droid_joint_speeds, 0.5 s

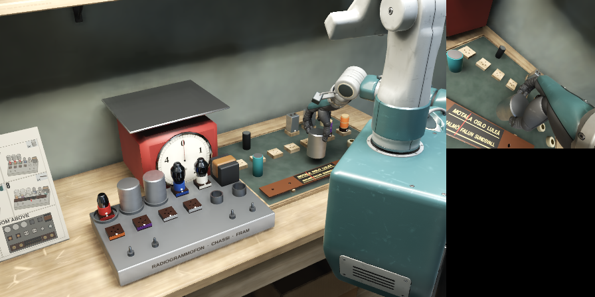R joints 116 114 -115 107 63 -58 28, 368 -578 118, 0 -1 -100, 87 -48 1, 51, tips 15 11 125, 24 77 125, 7 78 126, -10 40 61, -21 40 55. Torso joints 729. Base. Camera -49 640 779, 46 -74 -49, -86 -52 -3

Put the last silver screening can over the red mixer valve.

[0.00, -0.17, 0.01, 0.63, -0.22, -0.37, 0.70, 0.62, 0.000, 0.000, 0.000, 0.000, 0.000, 0.000, 0.000, 0.000, 0.000, -0.002, 0.002, -0.008, -0.001, 0.002, -0.007, 0.001, 0.000, 0.000, 0.000]
